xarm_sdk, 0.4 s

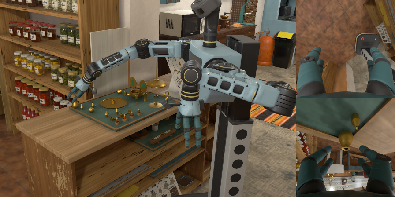R 706 -392 79, 57 -23 -79, 37 93 0, 65, tips 19 -41 131, 19 40 132, -19 40 132, -19 -41 132. L 263 429 241, 0 0 -100, 0 -100 0, 112, tips 19 66 131, 19 -66 131, -19 -66 131, -19 66 131. Base. Camera 552 1350 751, -15 -92 -37, -99 16 1
right.set_servo_cartesian([705.9, -391.8, 78.6, -179.9, 38.0, 158.1])
right.set_gripper_position(494)
right.move_thumb(18.6, -40.7, 131.0)
right.move_index(18.6, 40.4, 131.6)
right.move_middle(-18.6, 40.4, 131.6)
right.move_ring(-18.6, -40.7, 131.6)
left.set_servo_cartesian([263.2, 429.3, 240.7, 180.0, 0.1, 0.0])
left.set_gripper_position(850)
left.move_thumb(18.6, 66.1, 131.0)
left.move_index(18.6, -66.1, 131.0)
left.move_middle(-18.6, -66.1, 131.0)
left.move_ring(-18.6, 66.1, 131.0)
base.move(0.0, 0.0, 0.0)

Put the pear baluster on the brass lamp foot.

right.set_servo_cartesian([708.2, -391.6, 60.0, -179.9, 38.0, 158.0])
right.set_gripper_position(422)
right.move_thumb(18.6, -35.7, 131.1)
right.move_index(18.6, 36.4, 130.6)
right.move_middle(-18.6, 36.4, 130.6)
right.move_ring(-18.6, -36.7, 130.6)
left.set_servo_cartesian([263.2, 429.2, 240.8, 180.0, 0.1, 0.0])
